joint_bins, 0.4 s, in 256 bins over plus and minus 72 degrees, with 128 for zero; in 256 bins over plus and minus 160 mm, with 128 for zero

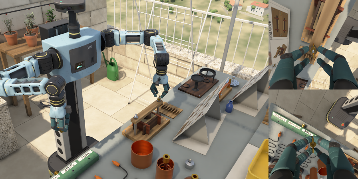R joints 90 88 -79 119 -85 99 90, 379 -380 240, 0 0 -100, -52 86 0, 0, tips 18 -7 130, 19 6 130, -19 6 130, -19 -7 130. L joints 93 47 -93 96 -89 88 -112, 506 210 189, 1 0 -100, -94 -34 -1, 20, tips 19 18 131, 19 -18 131, -19 -18 131, -19 18 131. Torso joints 677. Base. Camera 1180 -890 1008, -52 67 -53, 78 63 3

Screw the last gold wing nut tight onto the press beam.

125 105 130 127 127 128 95 0 128 128 128 128 128 128 128 128 128 128 128 128 133 160 131 164 107 124 186 46 128 128 128 128 128 128 128 128 128 128 128 128 128 128 128 128
